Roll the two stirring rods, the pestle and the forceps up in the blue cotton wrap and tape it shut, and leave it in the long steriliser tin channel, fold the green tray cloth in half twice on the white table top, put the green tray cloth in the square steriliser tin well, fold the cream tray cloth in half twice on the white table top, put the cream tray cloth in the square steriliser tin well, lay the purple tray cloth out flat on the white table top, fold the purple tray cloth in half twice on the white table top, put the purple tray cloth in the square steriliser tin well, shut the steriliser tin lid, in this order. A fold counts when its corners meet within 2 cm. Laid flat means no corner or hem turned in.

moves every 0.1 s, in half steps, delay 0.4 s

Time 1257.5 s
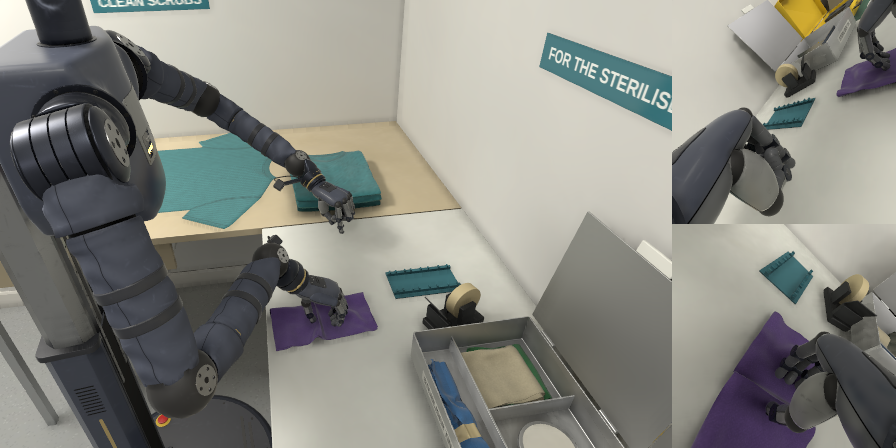C534 R489684435501600501597499525028t515522625i521565626m504565625r488563622l472570609e444630350 L500671503529593476429538559000t521456580i518453624m506456574r490460566l478461560e406596553

Rt500508500i500493500m500495500r500494499l500494500
Rt500508499i500493499m500495500r500494499l500494500
Rt500509499i500492498m500495499r500495500l500494500
Rt501508499m500494499l501494500
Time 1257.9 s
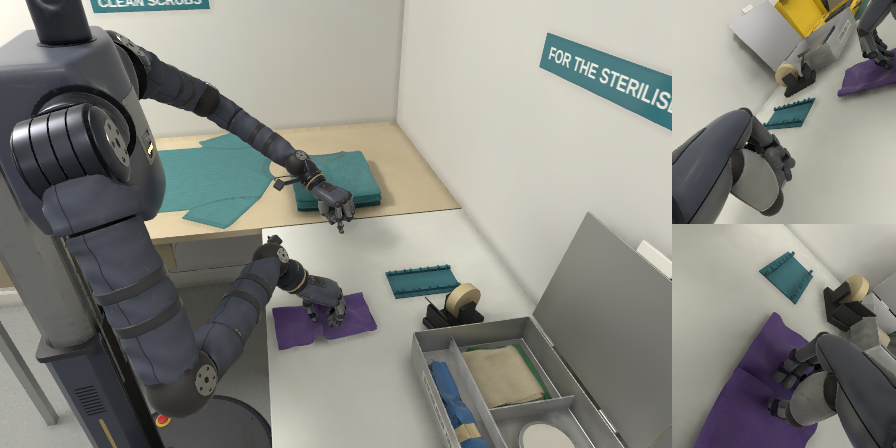C534 R489684435501600501597499525016t515528625i521558626m504559625r488556622l472563610e444630350 L500671503529593476429538559000t521456580i518453624m506456574r490460566l478461560e406596553

Rt501505500m500495500l501494500
Rt501502499m500496500l501495499
Rt501507498i499498499m500500499
Rt501512496i499495498m500499498
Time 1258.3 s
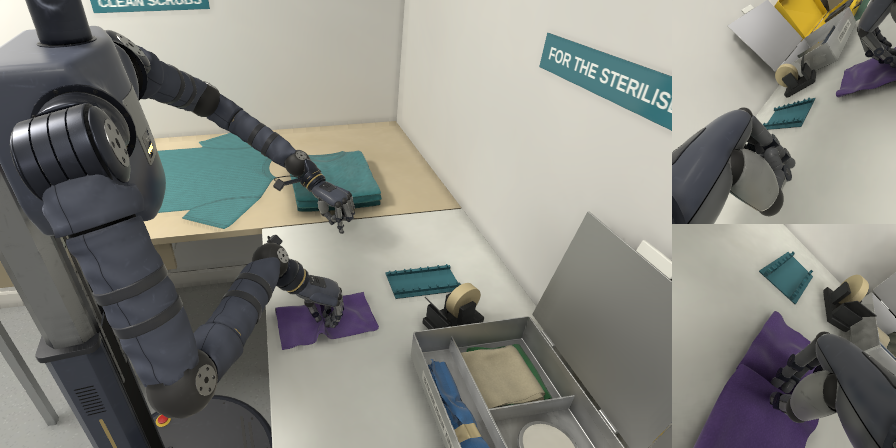C534 R489684435501600501597499525002t514534625i521550625m504553625r488549622l472556610e444630350 L500671503529593476429538559000t521456580i518453624m506456574r490460566l478461560e406596553

Rt501514496i499494498m500499499
R500506498
hold
hold
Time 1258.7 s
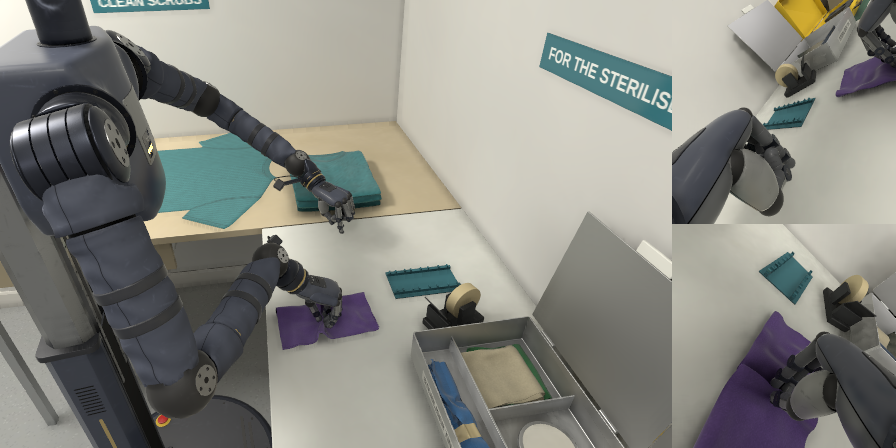C534 R489684435501600501597498525000t514535625i521550625m504549625r488547622l473549609e444630350 L500671503529593476429538559000t521456580i518453624m506456574r490460566l478461560e406596553

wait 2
R500506498501500494500t502510497i499496498m500499499r500501500l499502501
R500506498503500488500t501503499i500503500m500505500r499508500l498507501
R502504498503500486500t501495499i500511500m500512500r500514500l499516501
R504504498504500483500t501491500i500512500m500512500r500516500
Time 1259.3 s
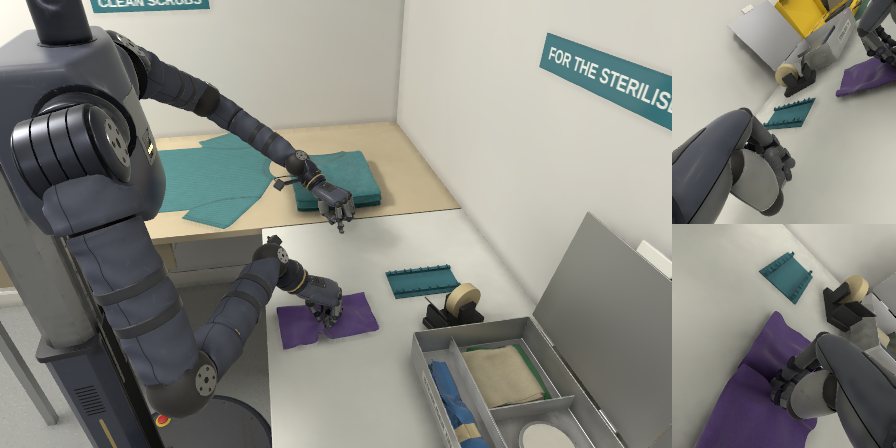C534 R489684435502600501597498525000t514537625i521550626m504550625r488547622l473549609e444630350 L500671503529593476429538559000t521456580i518453624m506456574r490460566l478461560e406596553

R504504500503500488500t501489500i500512499m500510500l501508500
R504502500501500494500t500491501i500506500l501505499
R504504502t500491501
R504504500
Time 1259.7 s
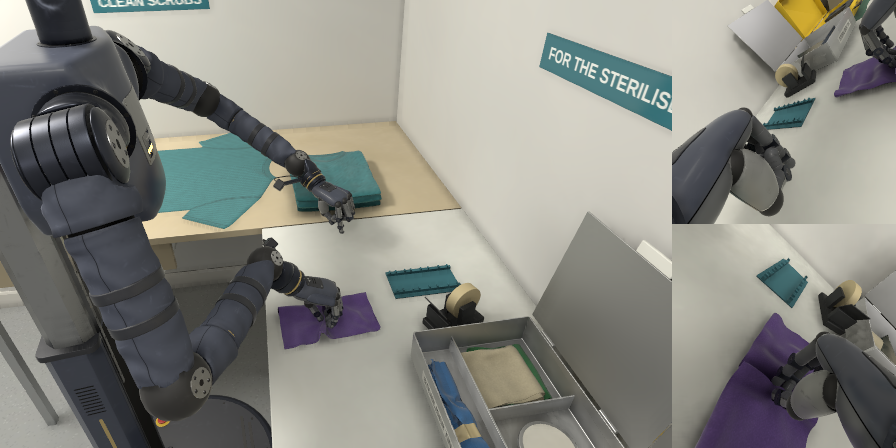C534 R490684435509600502596491525002t514538624i521554626m504555625r487554622l471556610e442630349 L500670503529593476429538559000t521456580i518453624m506456574r490460566l478461560e406596553

R504506500498500504500t501493501
R504506500497500510500e517496504
R502508500495500515500t501496501i500499500r500498500l500498500
R502508500496500517500t501503500i500497499m500499500r500494500l500494500
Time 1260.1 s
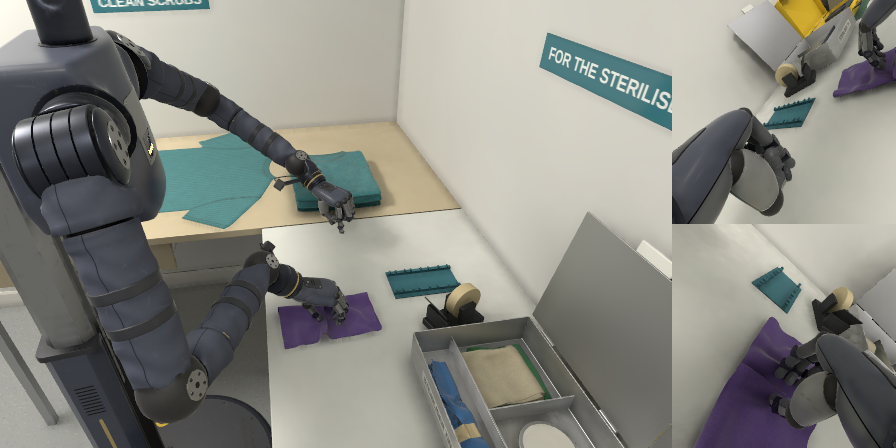C534 R491684436515599504596485525020t515530623i521565625m504565625r488565622l472566609e440630349 L500671503529593476429538559000t521456580i518453624m506456574r490460566l478461560e406596553

R502508500496500517500t501508499i500495499m500498500
R502506500495500515500
hold
Rt500502500i500498500m500499500r500499500l500498500
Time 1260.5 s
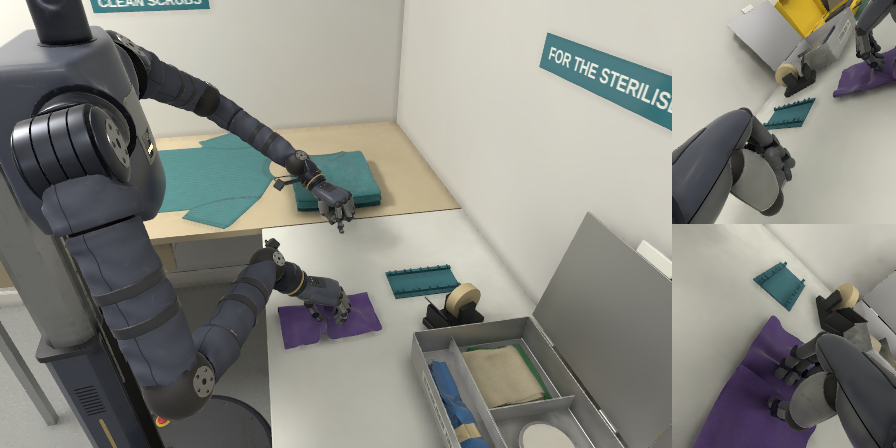C534 R492684436508600502596491525022t515528624i521565626m504565625r488565622l472567609e443630350 L500671503529593476429538559000t521456580i518453624m506456574r490460566l478461560e406596553

R498506498t500499500i500499500r500498500
hold
Rt499498500l500499500
Rt499498501i500501500
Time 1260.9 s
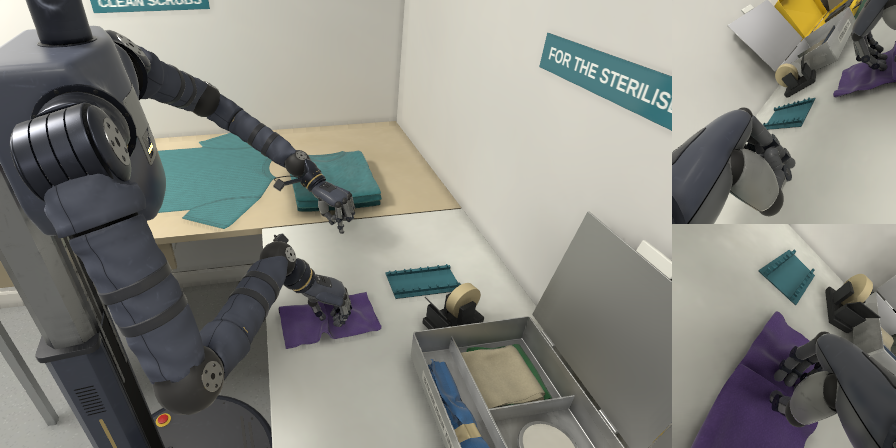C534 R492684436499600500597501525012t516534623i521560625m504562625r488559622l472561609e446629351 L500671503529593476429538559000t521456580i518453624m506456574r490460566l478461560e406596553

Rt500500501i500500501
R500506498t500505499i500498499m500499500
R502506500i500497500m500498500r500499500
R504506500t500506499i500497499l500499500
R504504500
R504506500i500498499m500499500r500499500l500498500
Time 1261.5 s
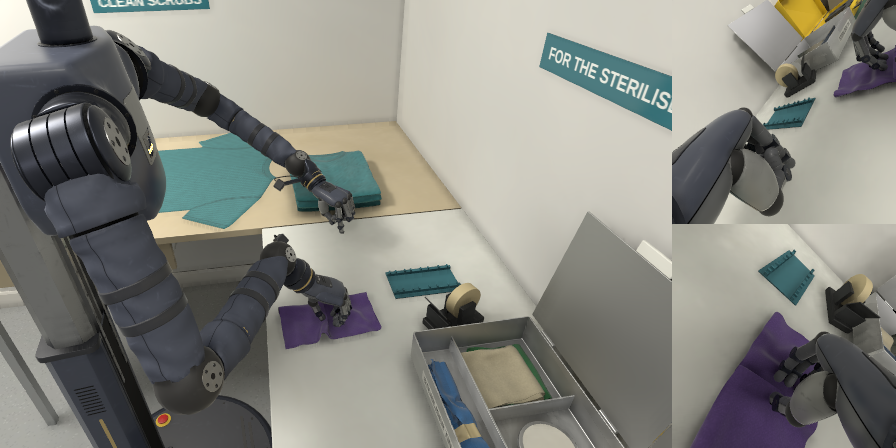C534 R492684436499600500597501525013t515533624i521560625m504562625r488557622l472559609e446629351 L500671503529593476429538559000t521456580i518453624m506456574r490460566l478461560e406596553

R506506501i500498500m500498500r500498500
Rt500504499i500498500
R504506500l501499500
R504506500t501505499i500498500m500498500r500499500
